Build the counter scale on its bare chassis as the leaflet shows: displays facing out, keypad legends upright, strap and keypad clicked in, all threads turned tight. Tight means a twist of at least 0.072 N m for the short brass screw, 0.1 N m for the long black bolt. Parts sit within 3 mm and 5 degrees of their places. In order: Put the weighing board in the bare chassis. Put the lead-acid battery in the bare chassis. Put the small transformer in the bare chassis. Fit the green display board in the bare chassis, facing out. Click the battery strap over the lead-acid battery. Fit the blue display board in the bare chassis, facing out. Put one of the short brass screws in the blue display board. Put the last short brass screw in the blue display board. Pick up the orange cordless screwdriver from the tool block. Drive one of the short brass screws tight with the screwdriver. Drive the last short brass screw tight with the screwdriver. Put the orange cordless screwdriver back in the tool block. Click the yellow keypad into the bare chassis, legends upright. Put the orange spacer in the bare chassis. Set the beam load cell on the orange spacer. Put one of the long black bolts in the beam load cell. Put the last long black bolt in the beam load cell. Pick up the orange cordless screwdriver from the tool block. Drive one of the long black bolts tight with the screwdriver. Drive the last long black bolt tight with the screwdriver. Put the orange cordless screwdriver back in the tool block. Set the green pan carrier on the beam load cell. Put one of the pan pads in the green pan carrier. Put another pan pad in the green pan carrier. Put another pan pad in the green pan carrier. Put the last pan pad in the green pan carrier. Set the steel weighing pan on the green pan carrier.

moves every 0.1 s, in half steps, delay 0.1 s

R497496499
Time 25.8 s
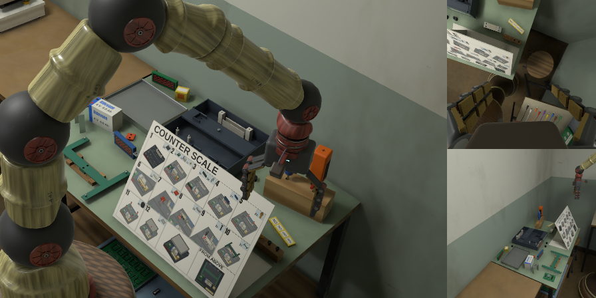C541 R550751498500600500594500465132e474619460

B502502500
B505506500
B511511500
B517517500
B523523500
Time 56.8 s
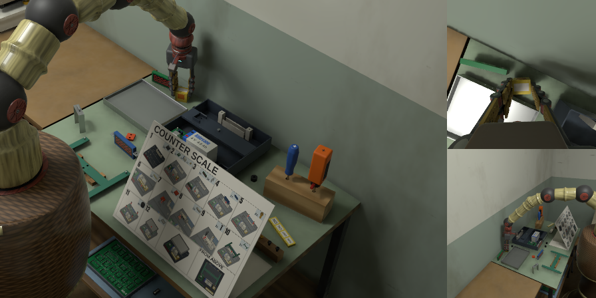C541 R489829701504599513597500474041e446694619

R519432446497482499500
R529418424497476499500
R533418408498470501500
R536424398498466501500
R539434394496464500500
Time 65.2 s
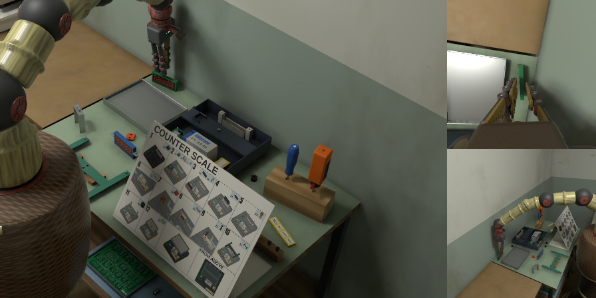C541 R472818719505600508552490585021e434697627

hold
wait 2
R501496497
hold
R501502497
R503512498
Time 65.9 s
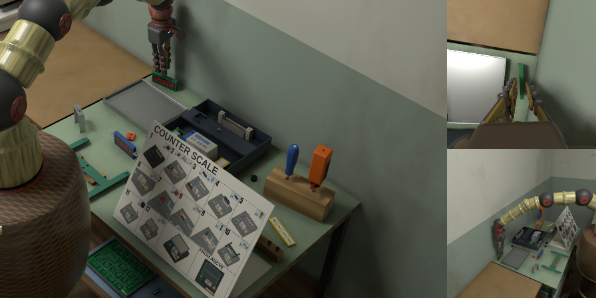C541 R472818718505600508552490585021e435697626

R503524498
R503528498
R502524496
R503512498
hold
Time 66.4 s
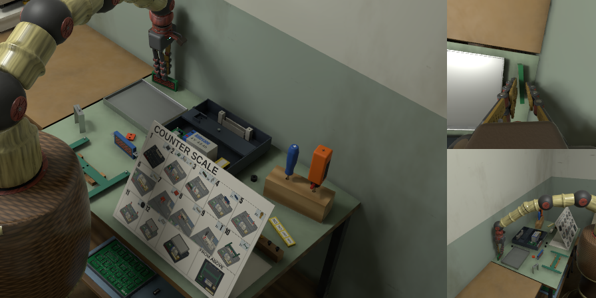C541 R473825719505600508552490585021e435702627

hold
R500494496500500500485
hold
hold
hold
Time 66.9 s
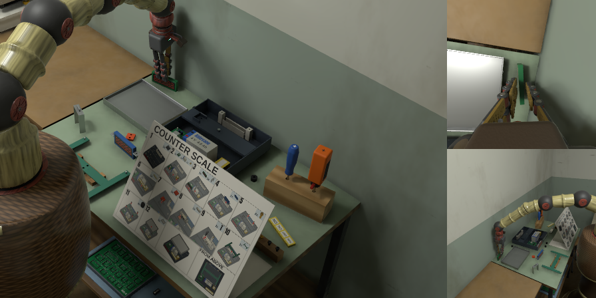C541 R473825719505600508552490585021e435703627

hold
hold
R500496496
hold
hold
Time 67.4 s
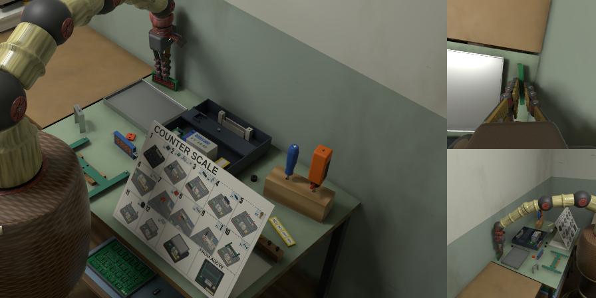C541 R473825719505600508552490585011e435703627

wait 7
R500496496
hold
hold
R500486496
R499474494
R501456486
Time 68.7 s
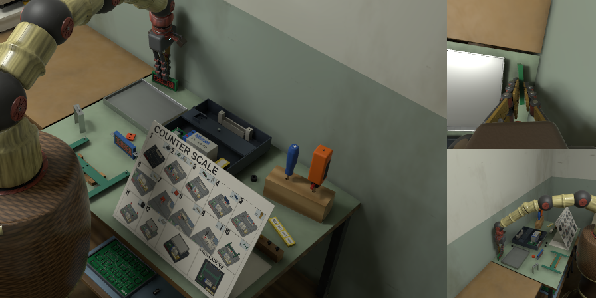C541 R473824718505600508552490585011e435702627

R501446471
R505438447498502501500
R506442421497504502500
R509450399497506502500
R509458387497506502500
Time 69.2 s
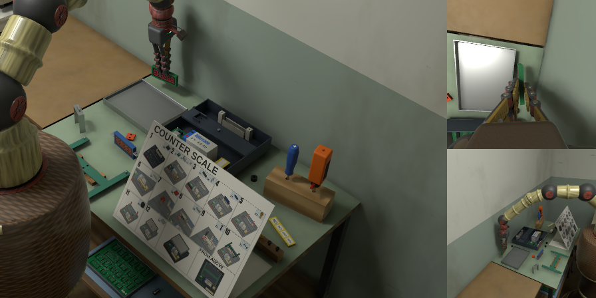C541 R474811706505600508554491584011e435684621

R509468380495506503500
R510476377495506503500
R510482377495506503500
R510484377495506503500
R508486375495506503500
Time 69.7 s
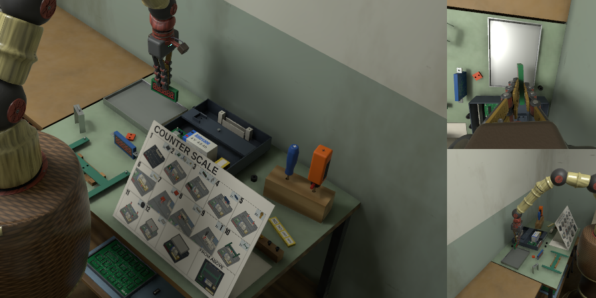C541 R476805678504600506558493581011e437663606

R508486375495504503500
R508490375495506503500
R510494377497506502500
R510504377497506502500
R508510383495506503500
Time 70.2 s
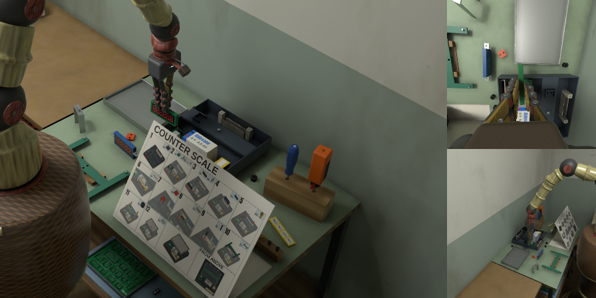C541 R478802646501600504562496578011e440650590

R507520400
R504522422496502500500
R503522451497502499500
R500514477
R499506491
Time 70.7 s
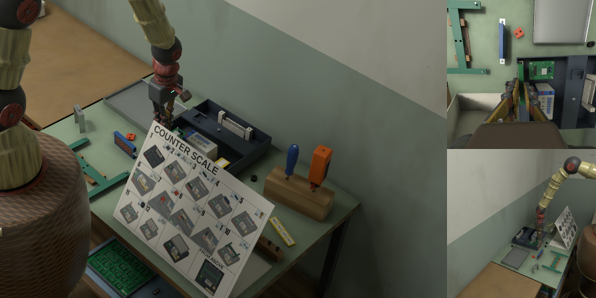C541 R480808623500600501565499576011e444648582

hold
hold
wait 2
R497498499
hold
hold
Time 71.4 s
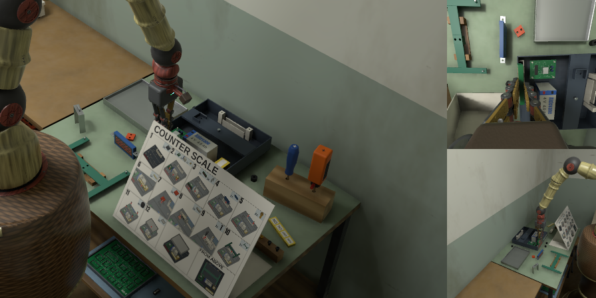C541 R480809622500600501565499576011e444649582

R498496501
hold
hold
R497502499
R497506499498502497500
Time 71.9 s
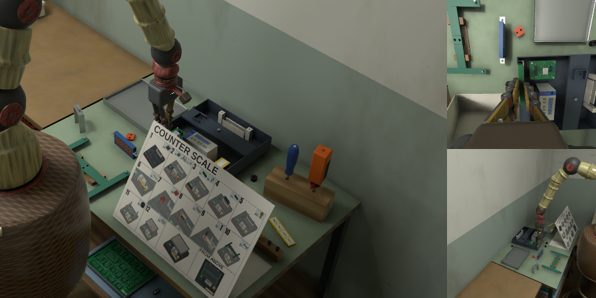C541 R480809623500600501565499576011e444649582

R497512499495502496500
R496518500494502494500
R495524499
R492530495498500497500
R490532495497500499500
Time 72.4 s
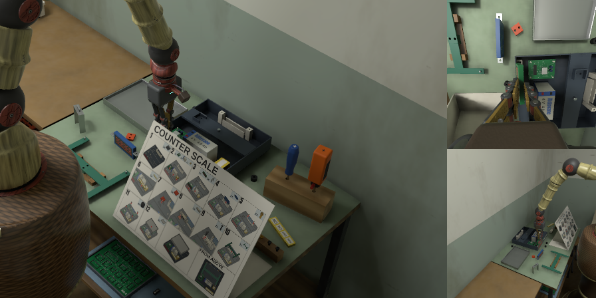C541 R480810624503600498566499576011e444650584

R486532492
R484532489499500503500
R483534487500500504500
R482536485501502506500
R482538483502502508500
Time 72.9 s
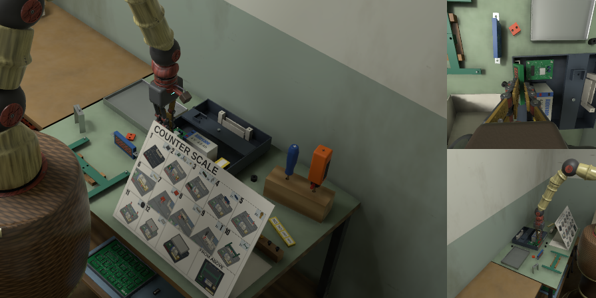C541 R482811626504600501565497576006e444651585

R477538474
R474540469
R470540467494498509497
R469536465
R468532463492500510497
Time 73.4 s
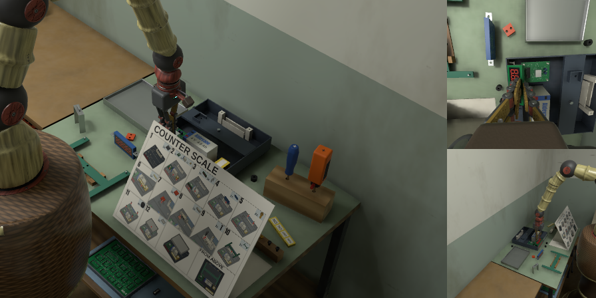C541 R483815627503600504565495575007e446653585

R469526465492500507504
R471520468492502507500
R483510484497502502507
hold
R500500500498500501500
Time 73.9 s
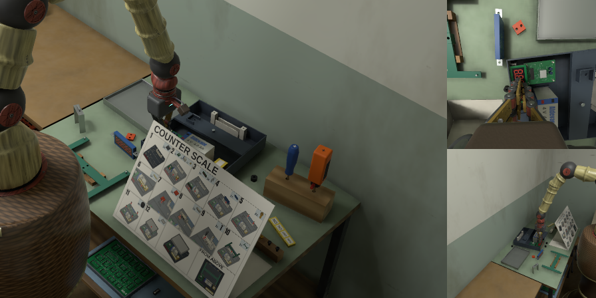C541 R479819622500600501566499575003e447656586

hold
R499498498
hold
hold
R499488498
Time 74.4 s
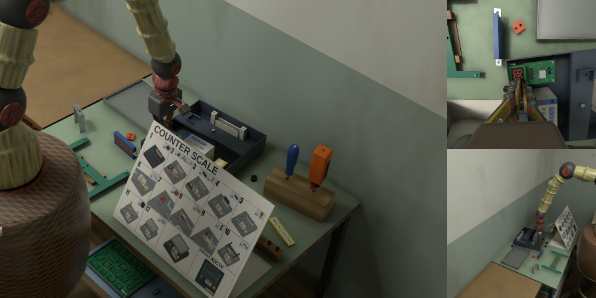C541 R480819623500600500566500575004e448656586

R499478498
R497462499500504500500
R496450498498512501540
R500452500497528502540
R500466500495546503540
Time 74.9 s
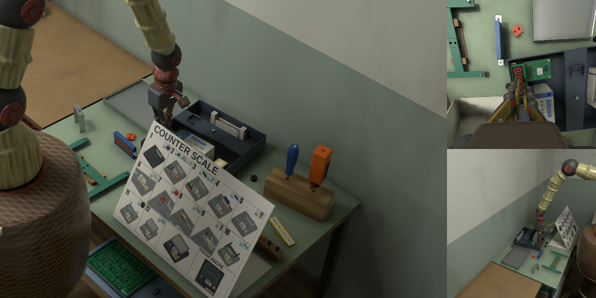C541 R479811623499600500570501571004e445651584

R500484500490562503540
R500496500489572505540
R502502499488576503540
R502502499488578500540
R499502498487578498540
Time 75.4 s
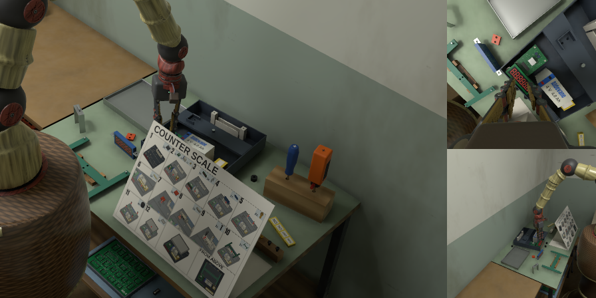C541 R480809623494600492598507518033e446651585

R499502498486578499540
R499506498485574498540
R503510501486570497540
R499520498488558496540
R499530498491542496535
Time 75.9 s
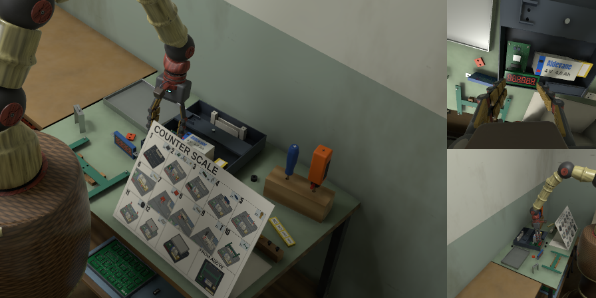C541 R481811623489598485588503453078e449655588

R496534498495522499500
R497528499499508498500
R499516498502502499500
hold
R499498498500500500500
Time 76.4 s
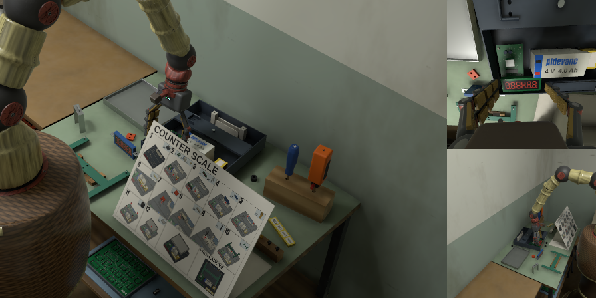C541 R481819623487598484580500440108e452662592

hold
hold
R497498499
R499500498
R498504497
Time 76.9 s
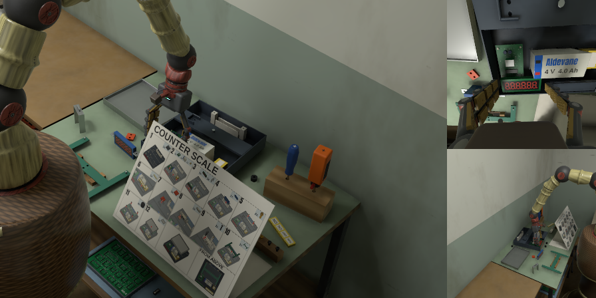C541 R481819623487598483580500440108e452662592

R498508497
R496510498
R496510498
R496508498
R495508496
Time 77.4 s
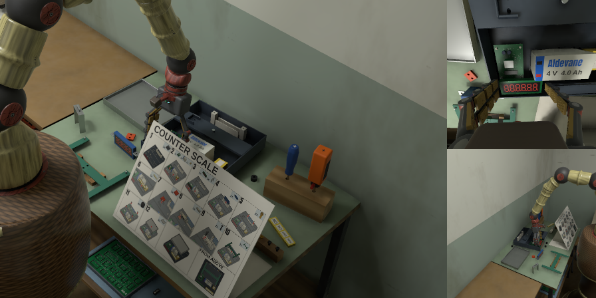C541 R481822623487598483580500440108e453664593

R495506496
R497508495
R498506497
R496506498
R497504499
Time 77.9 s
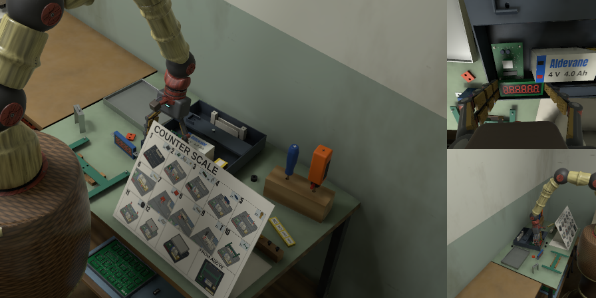C541 R480824622487598483580500440108e453666593

hold
hold
R497498499499500498487
R496498500
hold
hold
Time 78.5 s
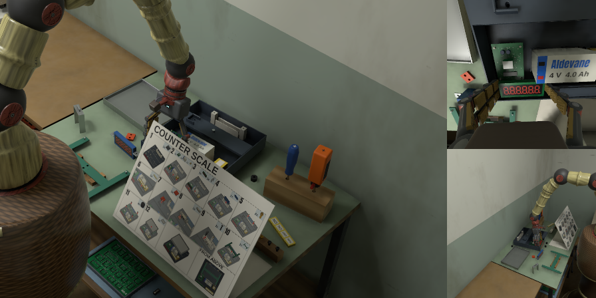C541 R480825622487598483580500440108e453666594

hold
hold
hold
hold
hold
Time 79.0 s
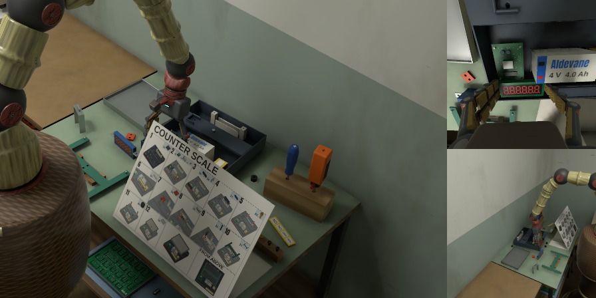C541 R480825622487598483580500440105e453666593

hold
hold
R497498499
R497494499500500500490
R497488499
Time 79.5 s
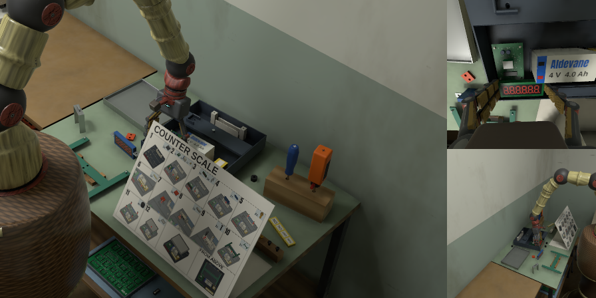C541 R480825622487598483580500440103e453666593

R498480501
R500472500
R501466502
R501460502
R503452505499502498500
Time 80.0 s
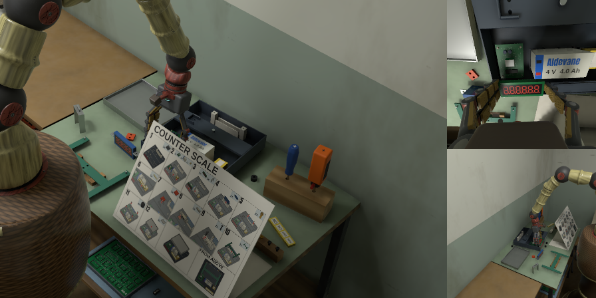C541 R480819623487598484580500440103e452663592

R505448511497506495500
R506456517492514486500
R506466525487522475500
R507480531485532464500
R506488534486538457500
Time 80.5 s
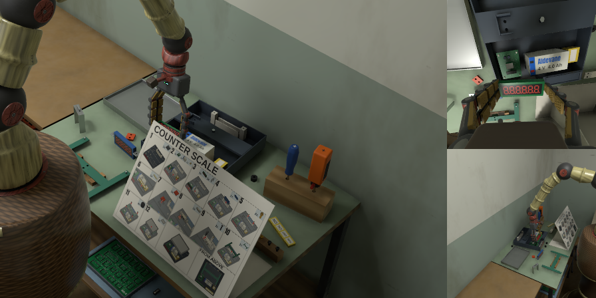C541 R483809628498598478571486431103e447657592

R506492536485540453500
R507492538489540451500
R508492537492538449500
R509492534496538447500
R509492534497536445500
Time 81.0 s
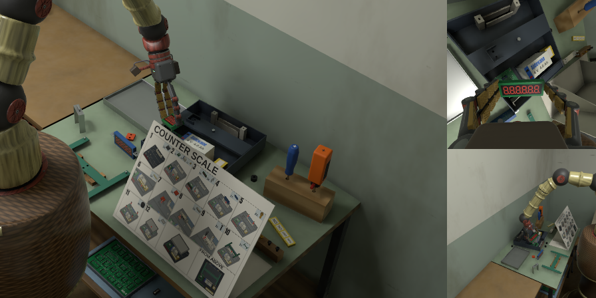C541 R485807637528589463529456415103e436662603

R510492536500534446500
R510492536502532445500
R510492536505530443500
R507492535507528442500
R507492535509526441500
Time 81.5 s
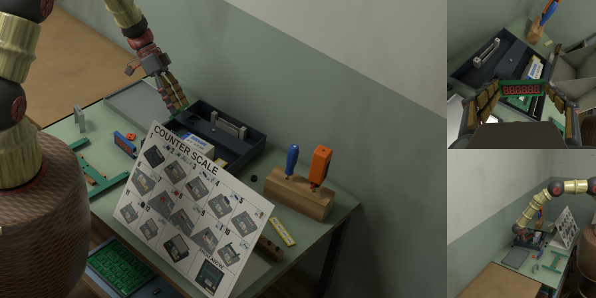C541 R488806647552571452483453413103e428677615

R509492534510522440500
R511494533510520440500
R510494531511516442500
R509498530513512445500
R506508522511508456500
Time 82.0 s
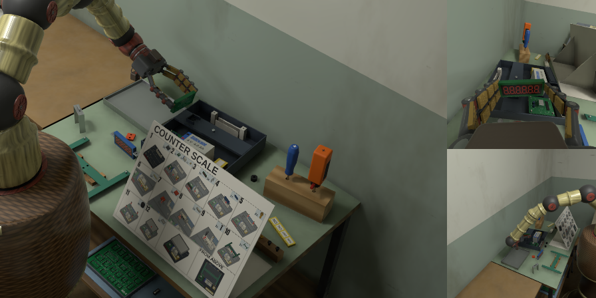C541 R490805657571542444447481418103e421699625

R506518513508506467500
R503530505503502482500
R503534501
R501526497502500499500
R502516496
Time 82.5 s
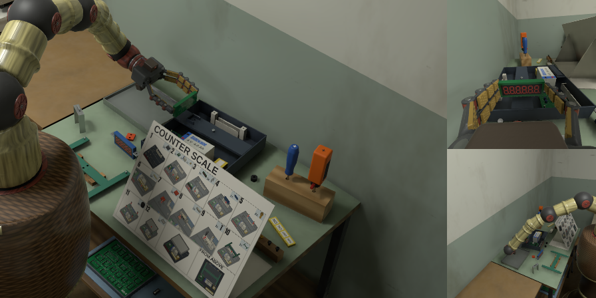C541 R491811661578526443440500420103e419717628

R502506496
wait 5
R502496496
hold
R501496495
hold
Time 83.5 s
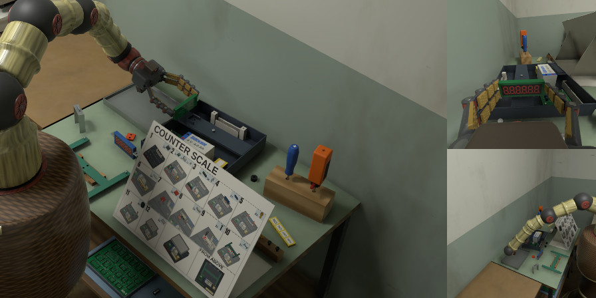C541 R491813661577527443440501420103e420719628

hold
R501500497
R501504497
R501510497499500503500
R503512498
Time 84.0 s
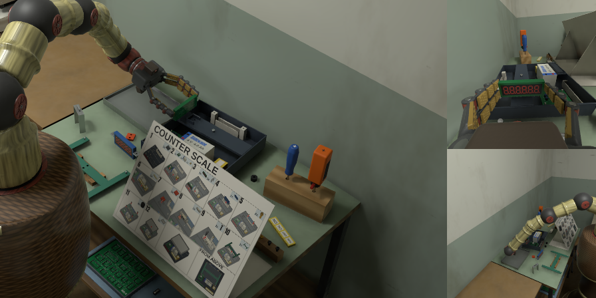C541 R491814661577527443440501420103e420720628

R503510498
R501506497501500502500
R500504496
hold
hold
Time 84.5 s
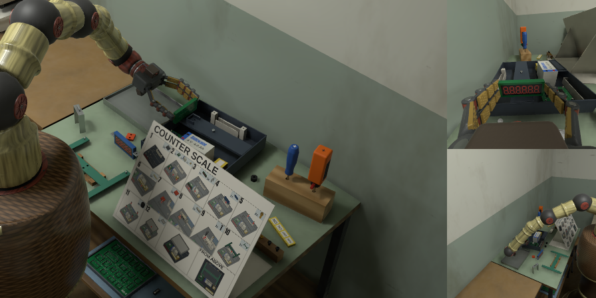C541 R491817661577528442440500420103e420722628

R501498497
hold
hold
R501498497501500502517
hold
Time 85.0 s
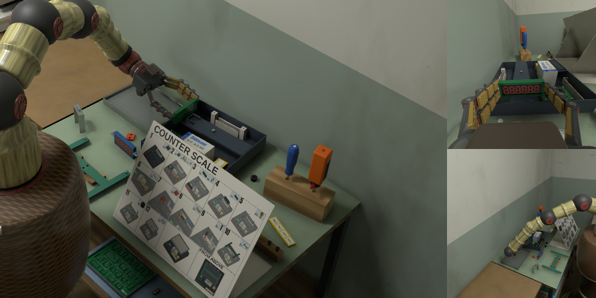C541 R491817661577528442440499420103e420723628

hold
hold
hold
hold
hold
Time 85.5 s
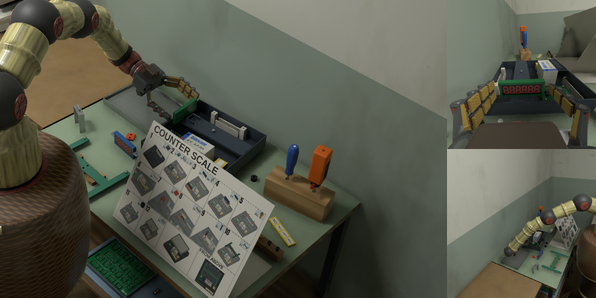C541 R491817661577529442440499420119e420722628

hold
R501494497
R499490498
R497480499
R496468500
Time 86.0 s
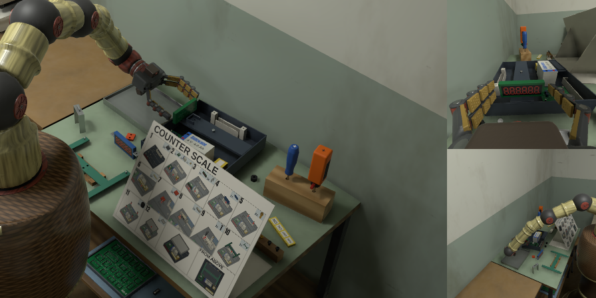C541 R491817661577529442440499420120e420722628

R494456501
R496446500
R497446499498498508460
R501452497495494522460
R504464495491490536460
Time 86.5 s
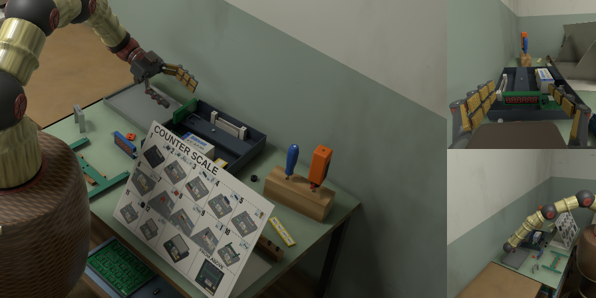C541 R490805662576531443442496419120e419711628

R506478494490484548500
R506490494490480557500
R506492494491476559460
R506492494493472561460
R505494492494468560460
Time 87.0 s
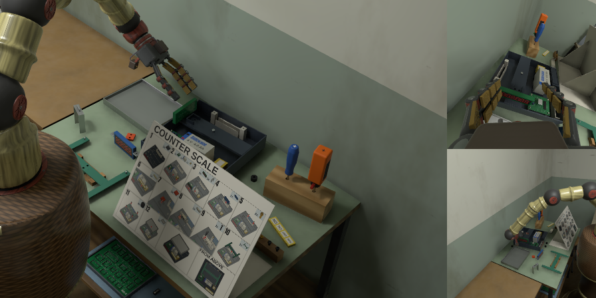C541 R491802661565559452467466412092e423689622

R506494494497464556460
R506494494498462555460
R504494495502460553460
R504492495503456552463
R505492492507454550500
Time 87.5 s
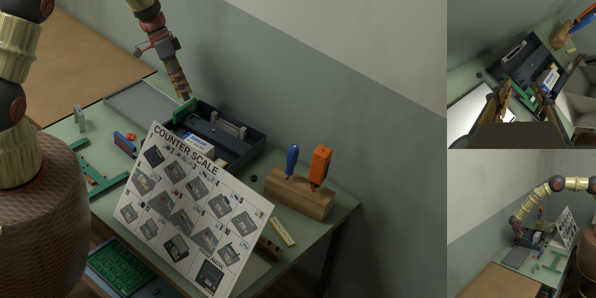C541 R492801660542586469518459410047e431670612

R506494494507452547500
R504494495511452545500
R504494495514450543500
R504496495517454536500
R501504495516460530500
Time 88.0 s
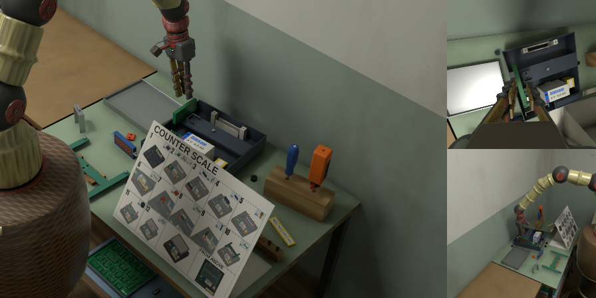C541 R493800660513599491567485427023e441660602

R500508496512470521500
R498512497507482512500
R496508498503492505500
hold
hold
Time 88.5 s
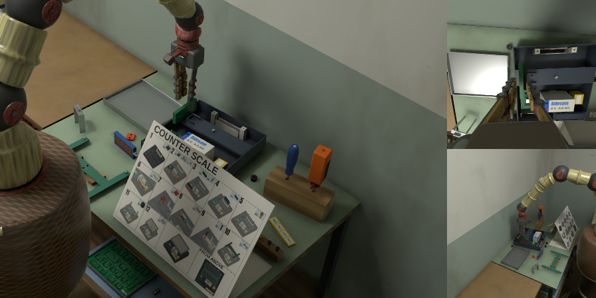C541 R493802660500600500580500441023e447660598

hold
hold
hold
R497498499
hold
hold
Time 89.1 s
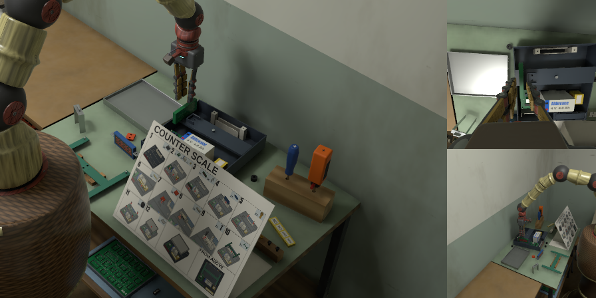C541 R493803660500600500580500441023e447660598

R496496498
hold
R496498498
R499504498
R499514498
R499524498
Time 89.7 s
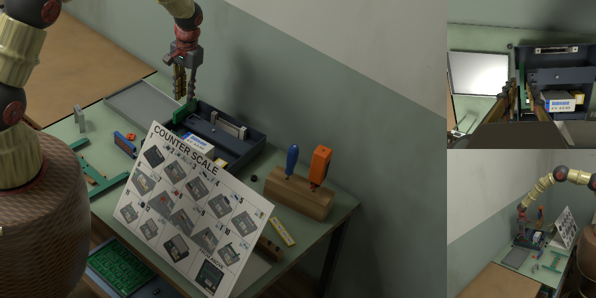C541 R493803660501600500580500441023e447660598

R499528498500502500500
R499522498
R499514498
hold
hold
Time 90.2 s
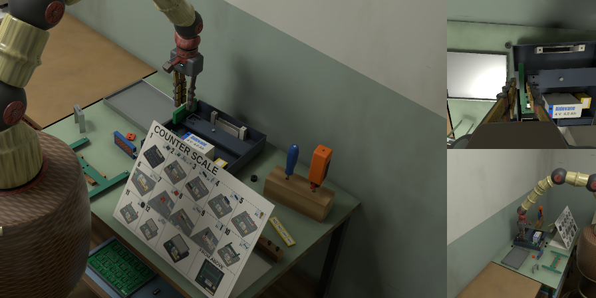C541 R493810660500600500580500440023e449664600

R498496497500500500483
hold
hold
R498496501
hold
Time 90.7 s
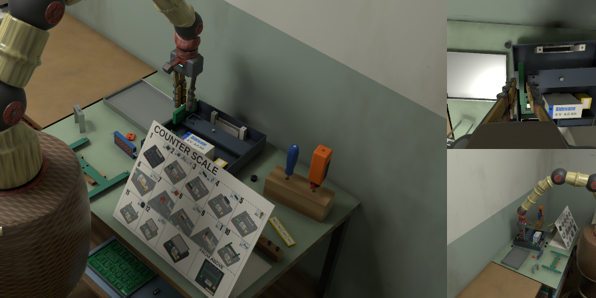C541 R493810659500600500580500440023e449665600

hold
hold
hold
hold
hold
